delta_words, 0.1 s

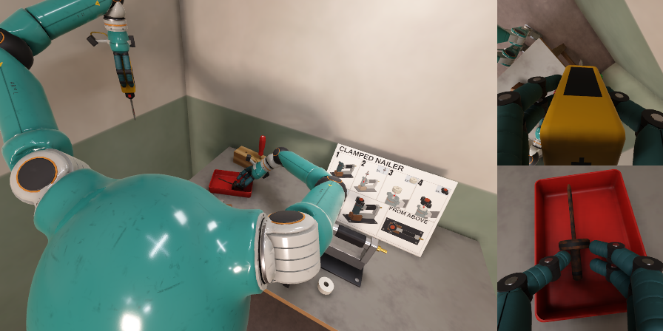R 23 710 801, -66 75 11, 18 1 98, 20, tips 0 -19 145, 12 18 146, -12 18 147. L -380 290 801, -1 100 -1, -34 0 94, 36, tips 0 28 145, 12 -25 146, -12 -25 147. Base. Camera 754, 5 61 79, 100 -8 0

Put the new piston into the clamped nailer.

R up 23 near 1 open 13t500493500i500507500m500506500 L up 1 close 15t500476492i500520493m500519494 B500500500
